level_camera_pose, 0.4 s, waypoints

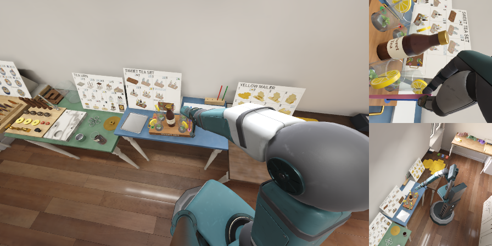R 33 585 424, 27 88 40, -77 -6 64, 0, tips 16 38 124, 16 56 125, 7 45 63. Base. Head 44 57. Camera 792, 0 84 54, 100 0 0
R508646356527588540423494564000t500500500i500500500m500500500 B500500500 E500500

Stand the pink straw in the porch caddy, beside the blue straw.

R508647356t501510497i502490496
